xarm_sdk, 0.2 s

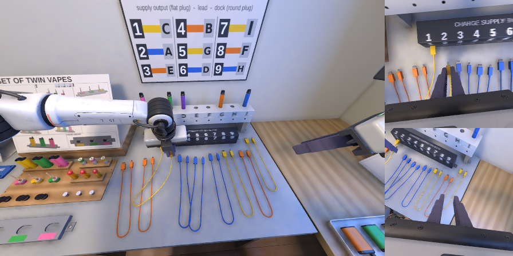R 359 -326 221, 44 16 -88, 34 -94 0, 26. L 483 64 61, 25 2 -97, 9 -100 0, 11. Base. Head -4 42. Camera 153 -5 498, 74 -5 -67, -6 -100 0
right.set_servo_cartesian([359.3, -326.2, 221.2, -180.0, -28.2, 20.0])
right.set_gripper_position(175)
left.set_servo_cartesian([482.6, 64.1, 61.2, -180.0, -14.6, 5.0])
left.set_gripper_position(72)
base.move(0.0, 0.0, 0.0)
head.move(-3.5, 42.3)

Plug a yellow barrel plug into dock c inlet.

right.set_servo_cartesian([359.4, -326.2, 221.1, -179.9, -28.2, 20.0])
left.set_servo_cartesian([521.6, 63.8, 90.3, -180.0, -14.6, 3.0])
left.set_gripper_position(0)
head.move(-3.5, 42.4)
